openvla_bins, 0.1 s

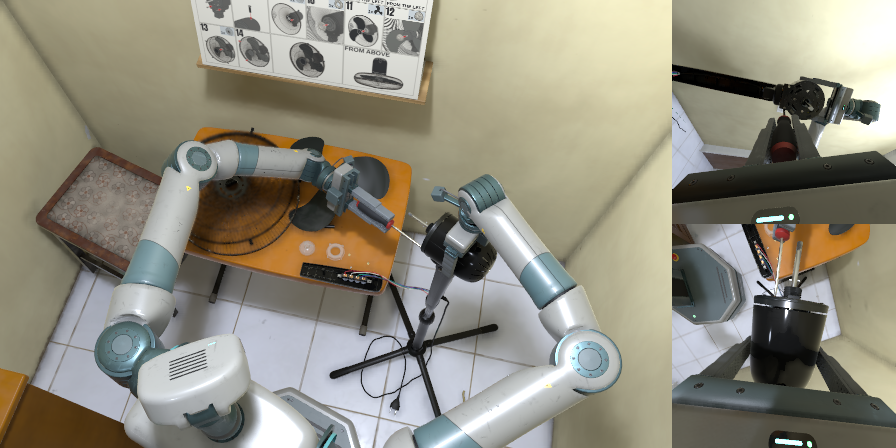R 287 65 1377, 6 44 89, 67 -68 30, 108. L 122 -6 1484, 74 56 -37, 16 -68 -71, 30. Base. Camera 2259, -3 -44 -90

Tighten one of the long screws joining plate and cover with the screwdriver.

128 128 128 128 128 128 195 128 128 128 128 128 128 0 128 128 128
